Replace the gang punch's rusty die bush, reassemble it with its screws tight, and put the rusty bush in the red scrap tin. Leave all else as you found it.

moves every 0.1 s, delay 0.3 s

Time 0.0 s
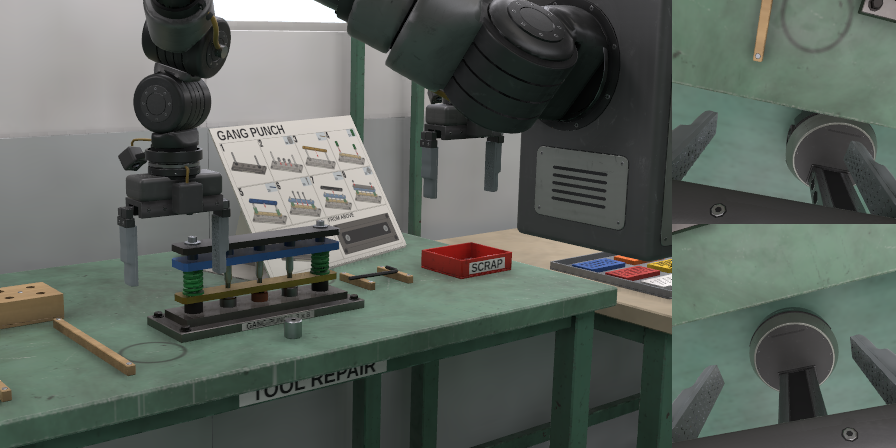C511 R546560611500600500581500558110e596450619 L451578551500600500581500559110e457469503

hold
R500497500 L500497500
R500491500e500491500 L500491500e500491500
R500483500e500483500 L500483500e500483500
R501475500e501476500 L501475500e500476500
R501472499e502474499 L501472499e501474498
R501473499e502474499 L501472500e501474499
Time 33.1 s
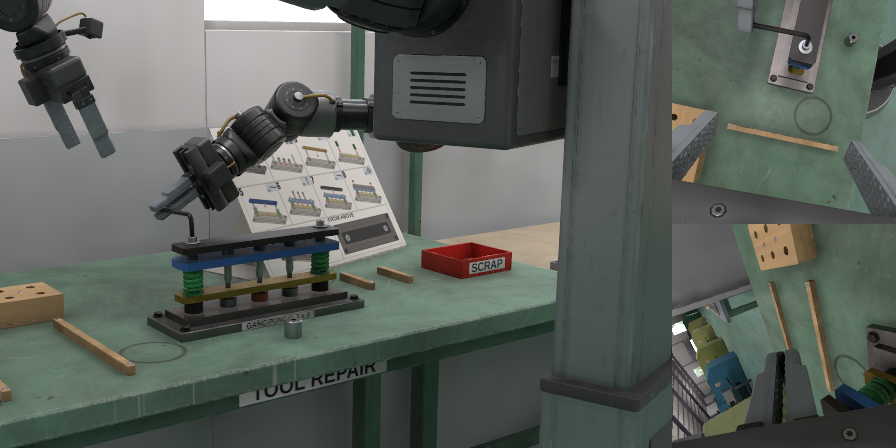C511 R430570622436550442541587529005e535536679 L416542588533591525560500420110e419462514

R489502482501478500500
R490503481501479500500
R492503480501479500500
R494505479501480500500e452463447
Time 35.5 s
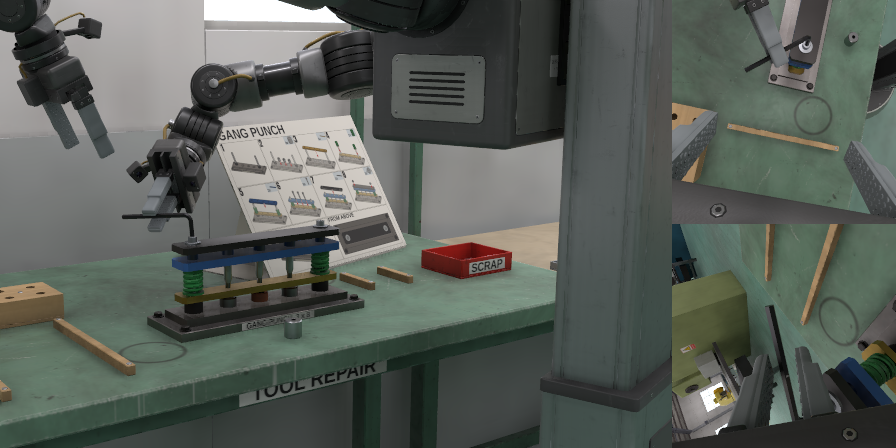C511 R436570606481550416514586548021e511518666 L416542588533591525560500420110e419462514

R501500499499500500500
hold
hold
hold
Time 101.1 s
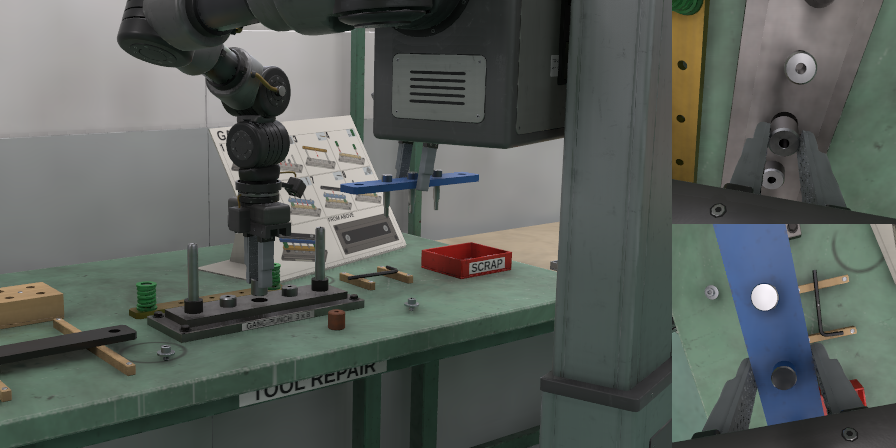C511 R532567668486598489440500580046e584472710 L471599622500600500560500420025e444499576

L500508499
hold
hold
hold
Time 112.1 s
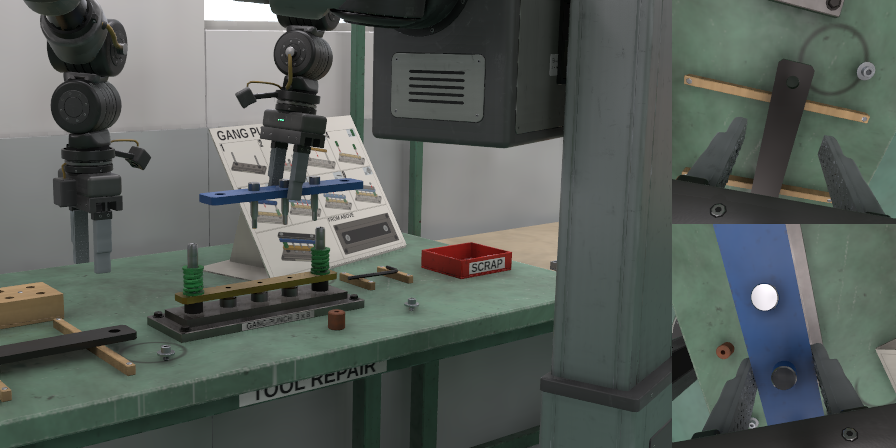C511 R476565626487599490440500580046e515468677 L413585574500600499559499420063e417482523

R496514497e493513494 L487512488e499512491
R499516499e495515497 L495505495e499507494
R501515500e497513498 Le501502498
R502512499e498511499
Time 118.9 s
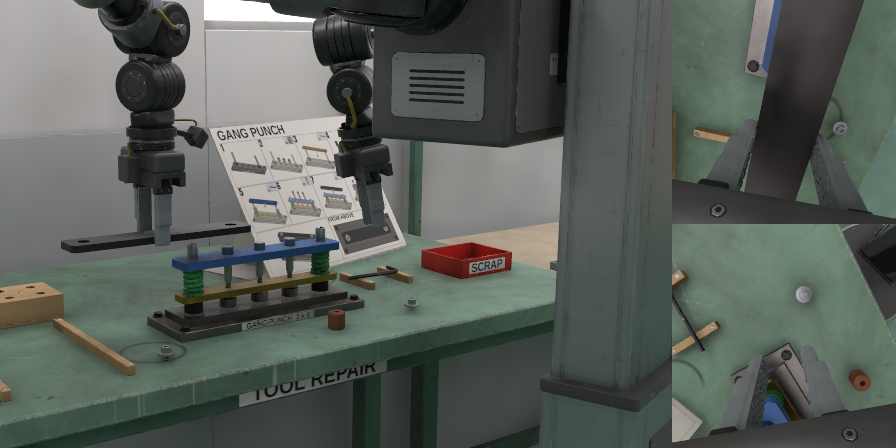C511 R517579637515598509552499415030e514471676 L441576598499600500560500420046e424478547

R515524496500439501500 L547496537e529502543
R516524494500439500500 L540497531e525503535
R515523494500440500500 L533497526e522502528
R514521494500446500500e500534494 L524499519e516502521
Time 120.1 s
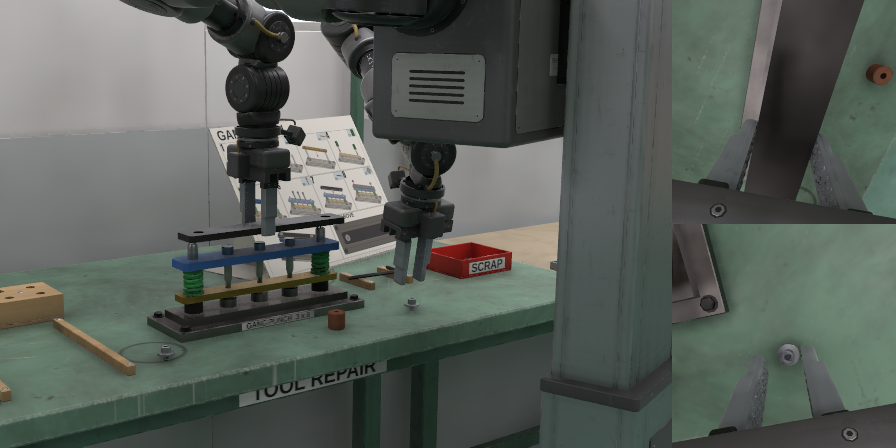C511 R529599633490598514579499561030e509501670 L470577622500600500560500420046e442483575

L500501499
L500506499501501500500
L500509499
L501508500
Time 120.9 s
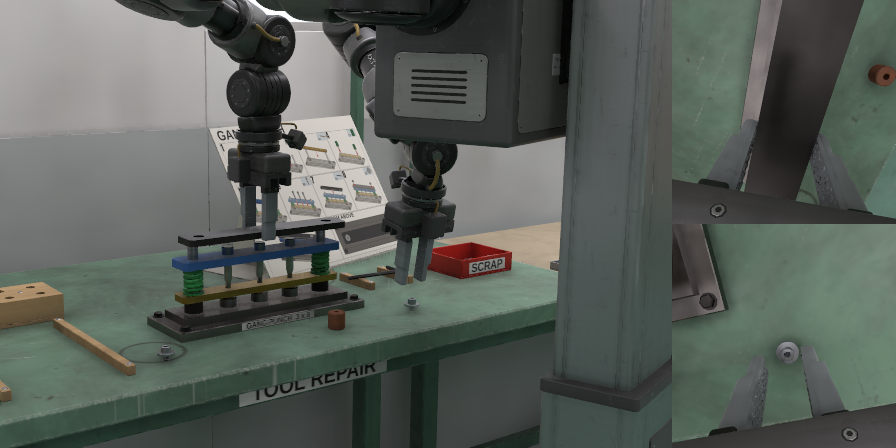C511 R530599633490598514579500561030e509501670 L471579622499600501560501420046e442484575

L501498500
L501493500
L501488500
hold
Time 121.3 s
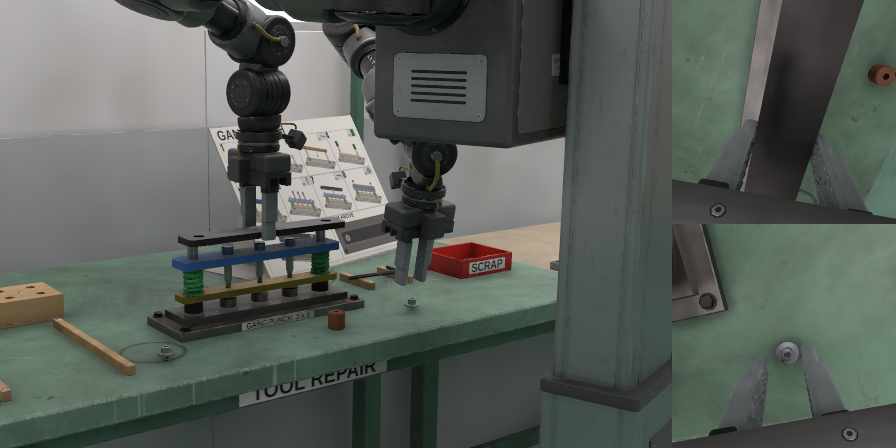C511 R530599633490598514579499561030e509502670 L471579622500600500560500420046e442484575

L501492499
hold
hold
hold
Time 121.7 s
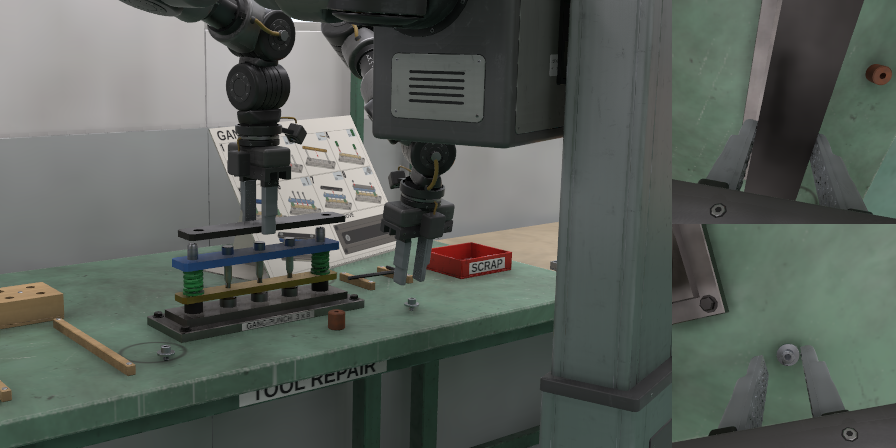C511 R530599633490598514579499561030e509501670 L471577622500600500559500419046e442482575

hold
L500502498500500499500e501499500
L499507498
L499510498
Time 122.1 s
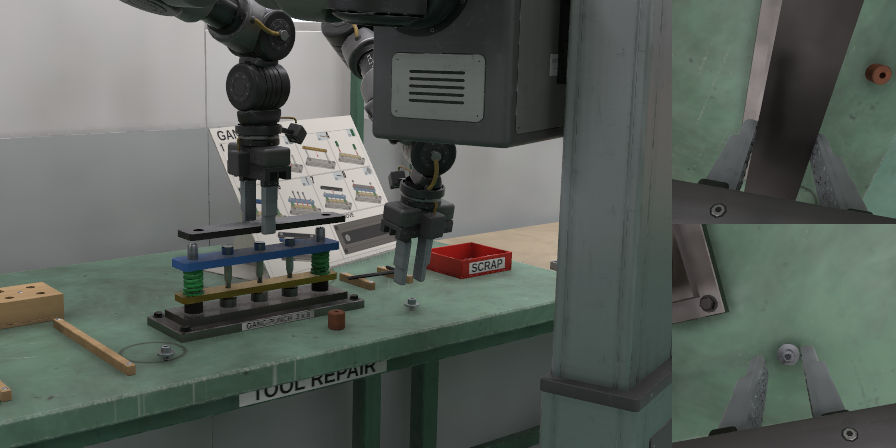C511 R529599633490598514579499561030e509501670 L471577622500600500559500419046e442482575

L500509499500499500500
L500509499
hold
hold
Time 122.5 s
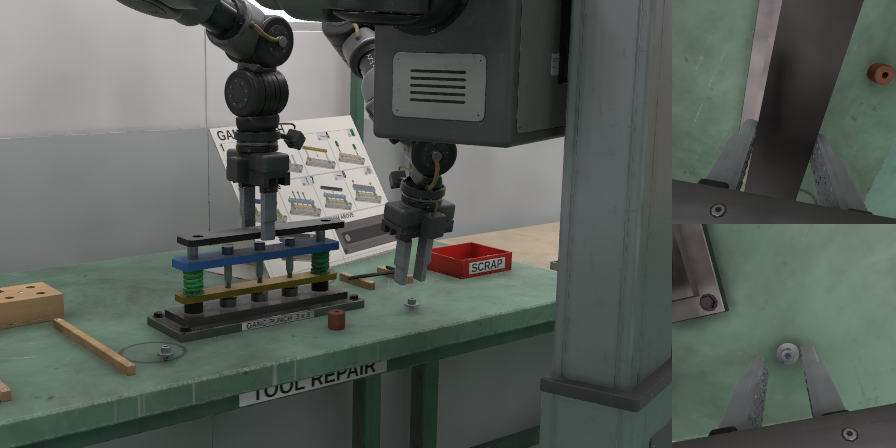C511 R530599633490598514579499561030e509501670 L470579622500600501559500419046e442483575

L500503499
L500498499
L500493499
L500488499
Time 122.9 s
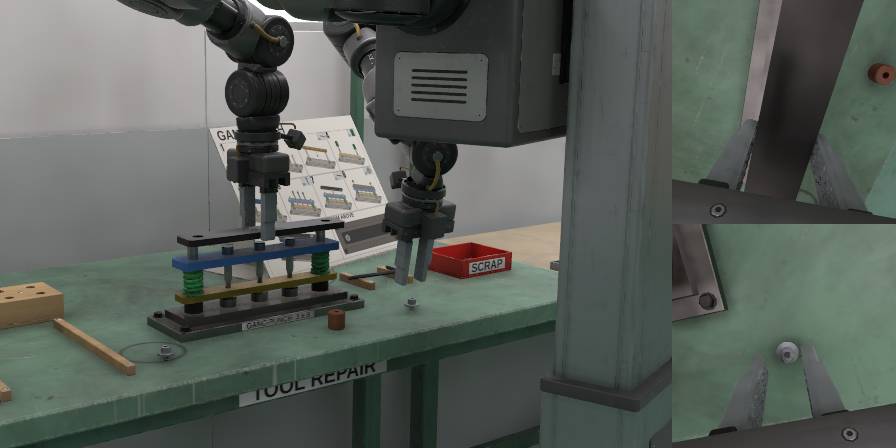C511 R530599633490598514579499561030e509502670 L470579622500600500559500419046e442483575

L501488500
hold
hold
hold
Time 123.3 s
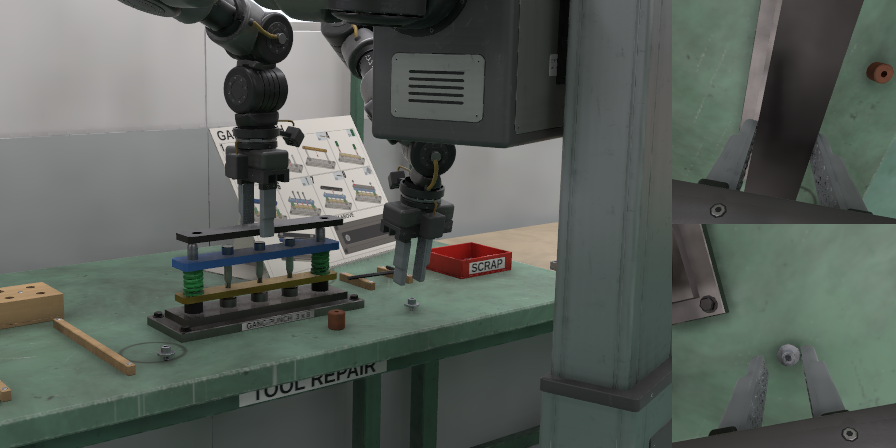C511 R529599633490598514579499561030e509501670 L470577622500600500560500420046e442482575

L500497500
hold
L501497499
L502501500
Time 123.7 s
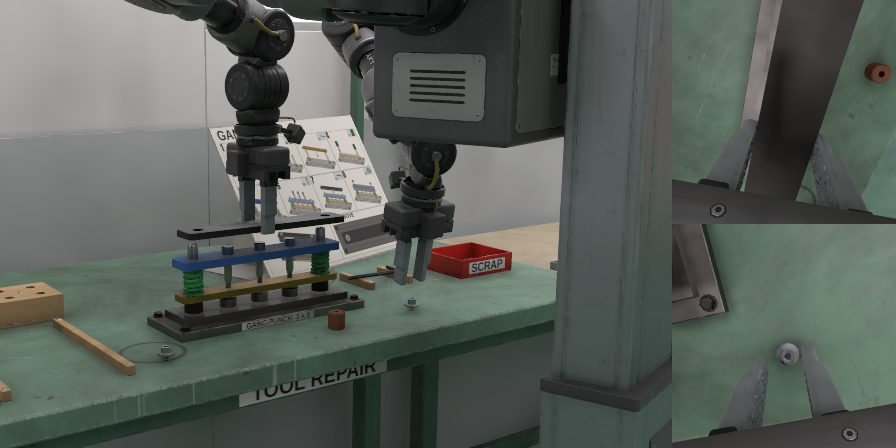C511 R529599633490598514579499561030e509501670 L470577622500600499560499420046e442482575

L504506502
L503510502
L502510501
L501508500
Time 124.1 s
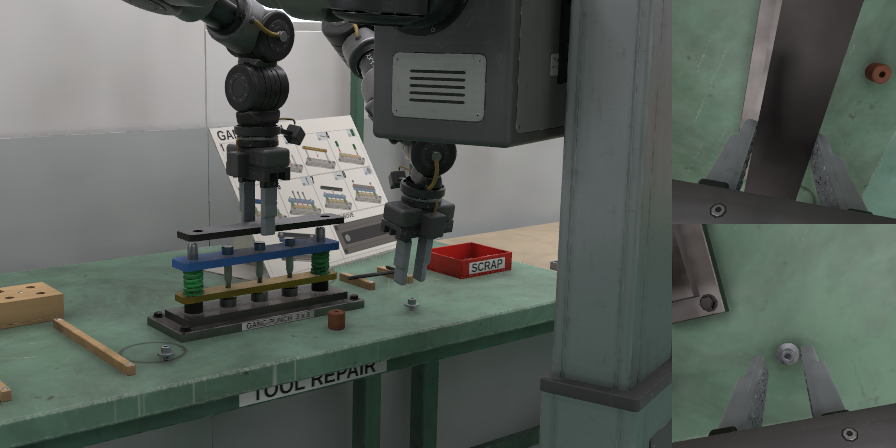C511 R529599633490598514579499561030e509501670 L471578622500600499560499420046e442483576

L500509500500501499500
hold
hold
hold
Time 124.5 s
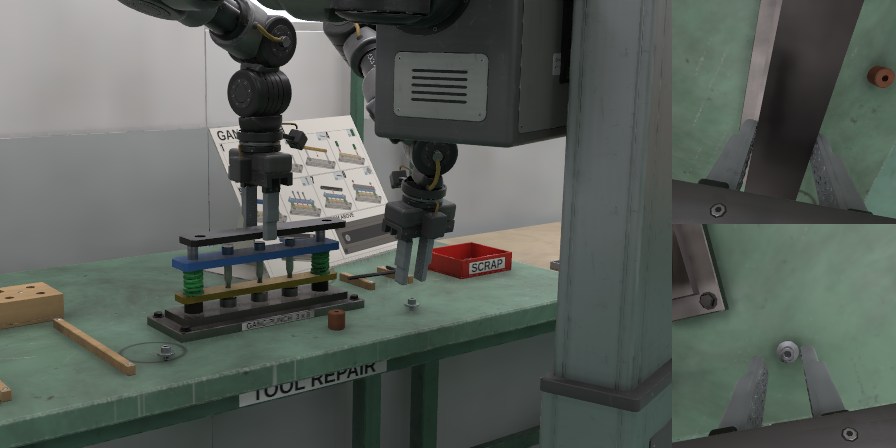C511 R530599633490598514579499561030e509501670 L471579622500600500560500420046e442484576

L500503500
L500498500
L501493500
L501488500
L501488499
hold
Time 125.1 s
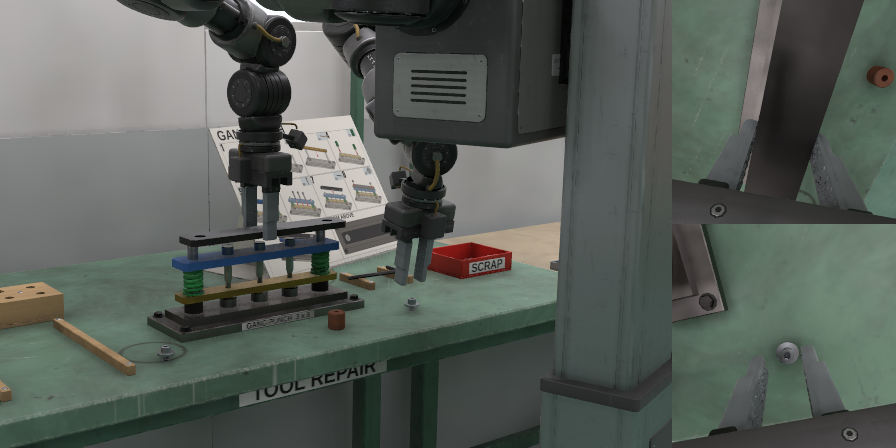C511 R529599633490598514579499561030e509501670 L471579622500600499560499420046e442484576

hold
L500497500
hold
hold
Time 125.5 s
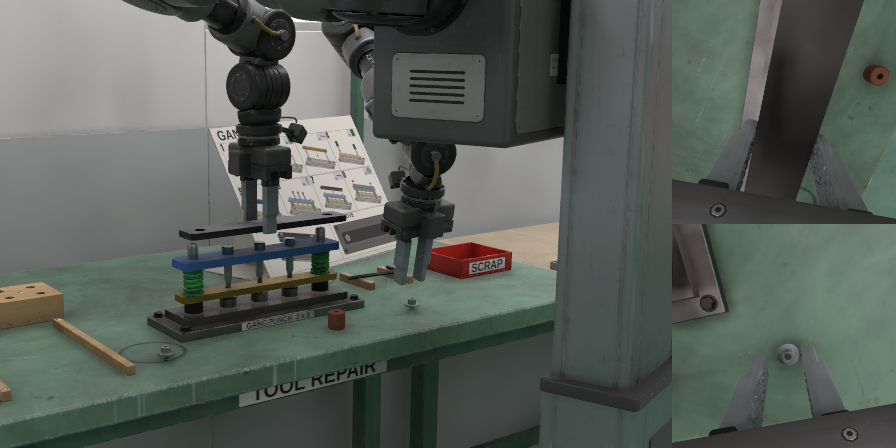C511 R530599633490598514579499561030e509501670 L471577622501600500559499419046e442482575

L500502500
L499507500500499501500
L499511500
L500509500
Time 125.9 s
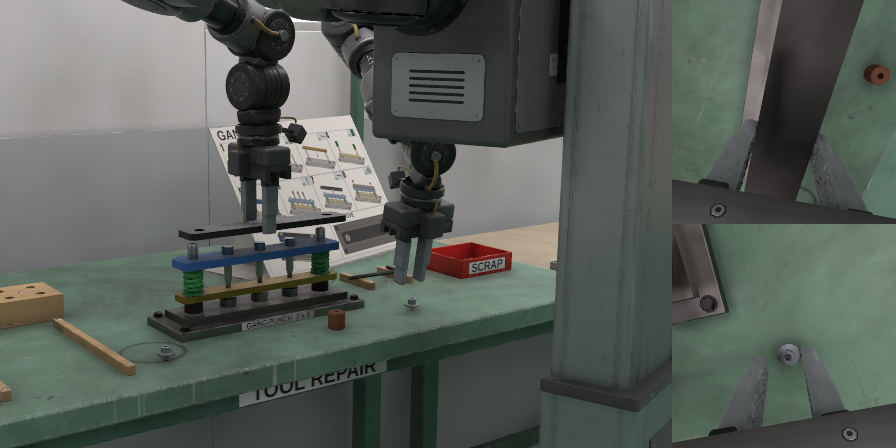C511 R529599633490598514579499561030e509501670 L471577623501600500559499419046e442482575

L500509500
hold
hold
L500503500
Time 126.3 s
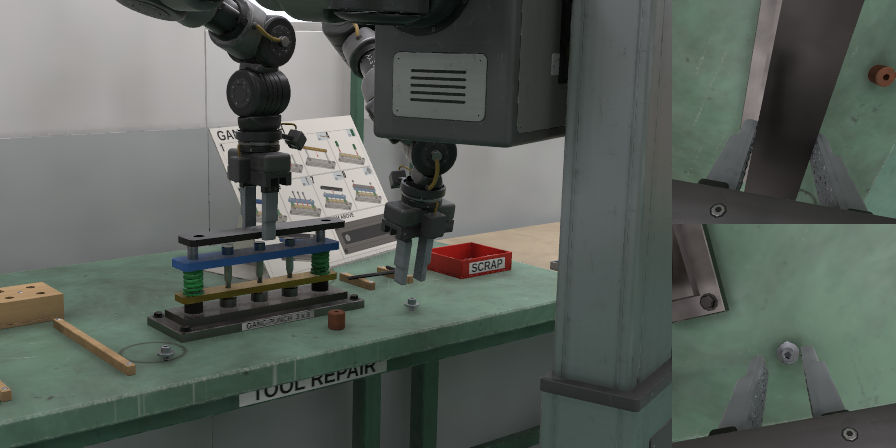C511 R530599633490598514579499561030e509501670 L471579623499600500560500420046e442484576

L500498500
L500493500
L500488500
Le501489500
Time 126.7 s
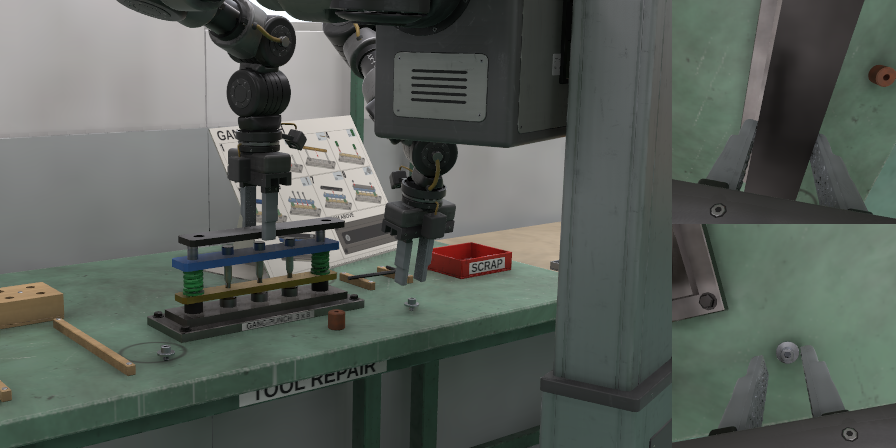C511 R530599633490598514579499561030e509502670 L471579623500600500560500420046e442484576

L501492499
hold
hold
hold
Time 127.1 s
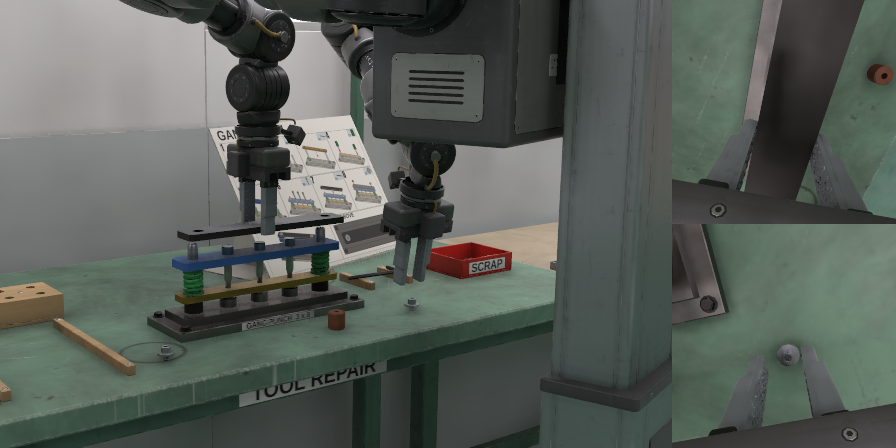C511 R529599633490598514579499561030e509501670 L470577623500600499560500420046e442482576

hold
L502502498
L503507497
L503511497500501500500
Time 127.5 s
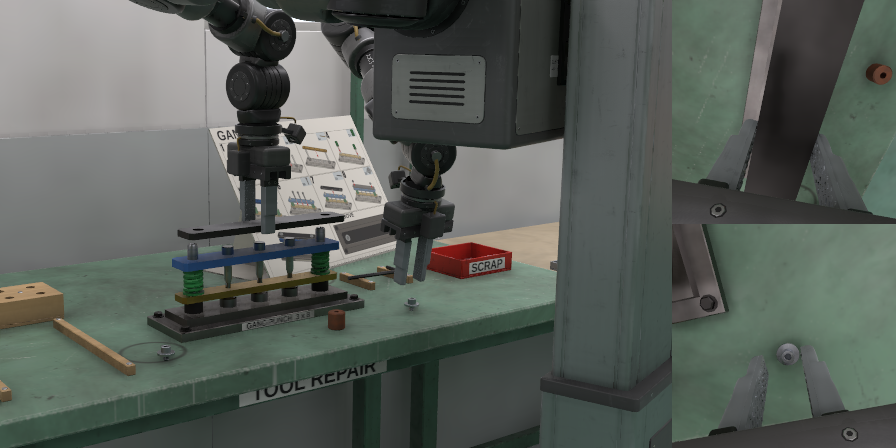C511 R529599633490598514579499561030e509501670 L470577623500600499560500420046e442481576

L501510499
L501509499
hold
hold
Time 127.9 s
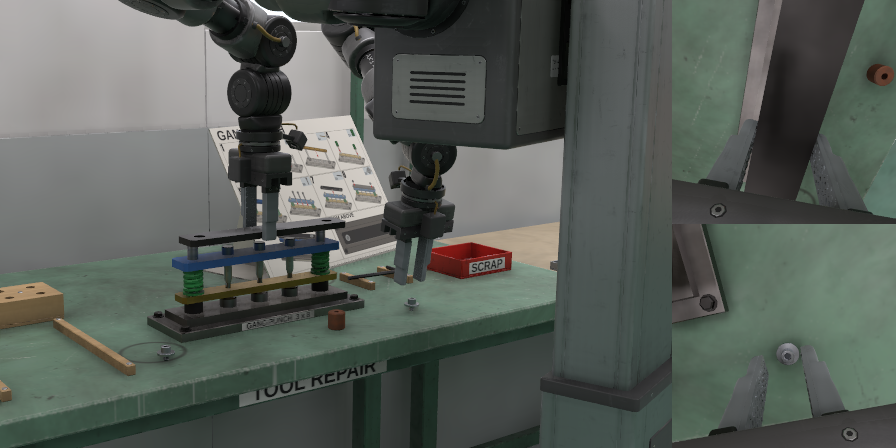C511 R530599633490598514579499561030e509501670 L471579622499600500560500420046e442483576

L501504499
L501498499
L501493499
L501489500
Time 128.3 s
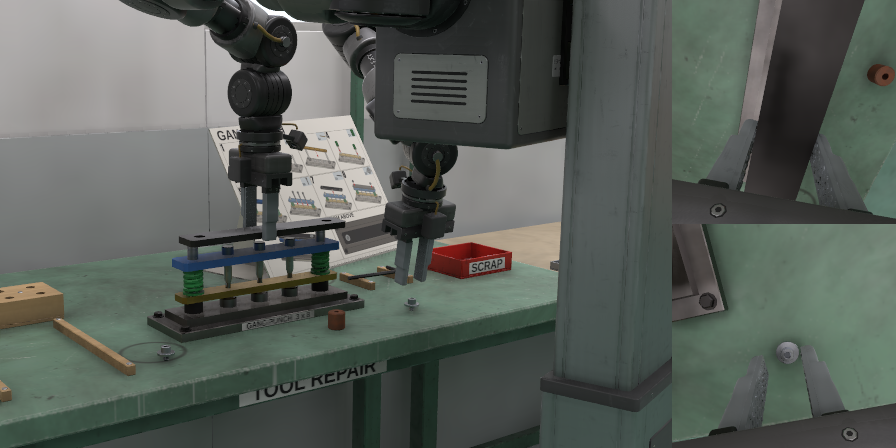C511 R530599633490598514579499561030e509502670 L471579622499600500560500420046e442484576

L501488500
hold
hold
hold
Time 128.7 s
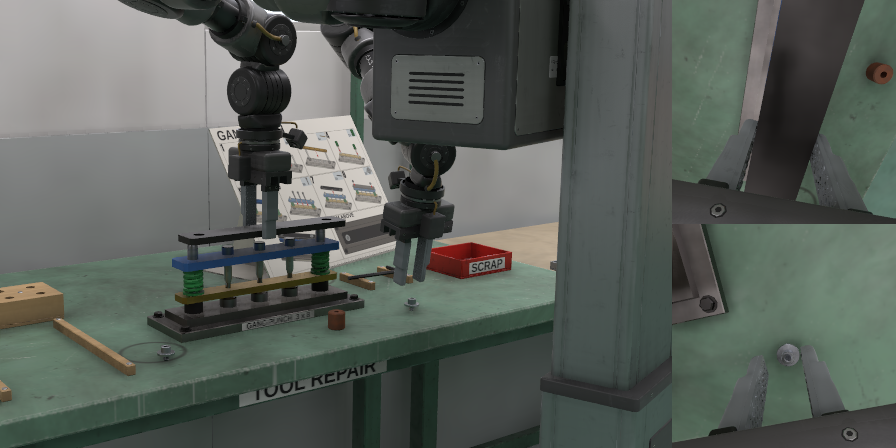C511 R529599633490598514579499561030e509501670 L471577622499600499559500419046e442482576

hold
hold
L499500499
L497503498
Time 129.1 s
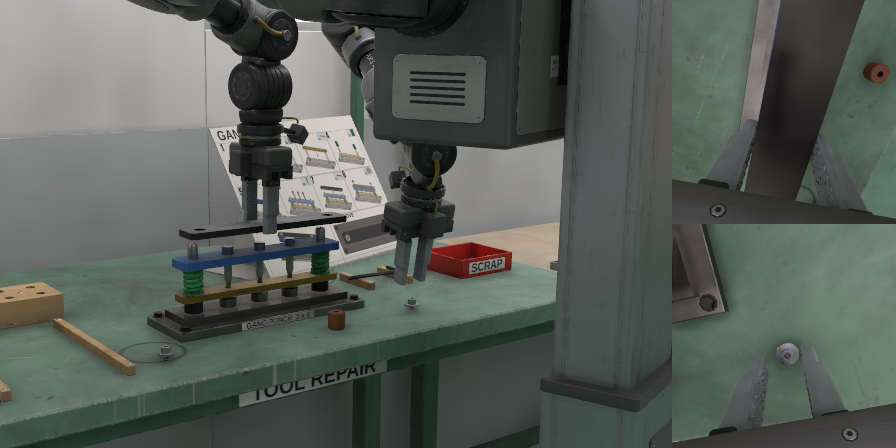C511 R529599633490598514579499561030e509501670 L471577622499600499559500419046e442482576

L497506498
L498507499
L500507500
L500508500
